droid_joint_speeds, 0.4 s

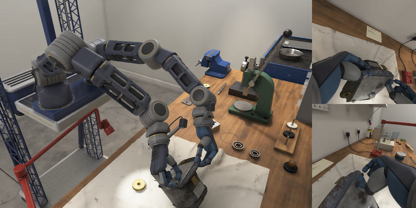R joints 22 56 33 82 71 -53 -9, 911 -265 149, 70 0 -71, 6 -100 5, 6, tips 15 26 91, 15 53 92, 5 37 62, -8 34 55. L joints 4 77 51 42 -8 37 60, 926 -160 155, -6 -96 -28, -74 -14 66, 0, tips 14 -34 104, 18 -45 105, 5 -46 105, -9 -46 102. Torso joints 626. Camera 1123 -674 704, -48 70 -54, 83 56 -1

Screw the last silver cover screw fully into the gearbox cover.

[-0.01, -0.04, -0.14, 0.18, -0.53, 0.10, 0.07, 0.93, 0.000, 0.000, 0.000, 0.000, 0.000, 0.000, 0.000, 0.000, 0.000, 0.000, 0.000, 0.000, 0.00, 0.00, 0.00, 0.00, 0.00, 0.00, 0.00, 1.00, 0.000, 0.000, 0.000, 0.000, 0.000, 0.000, 0.000, 0.000, 0.000, 0.000, 0.000, 0.000, 0.000]
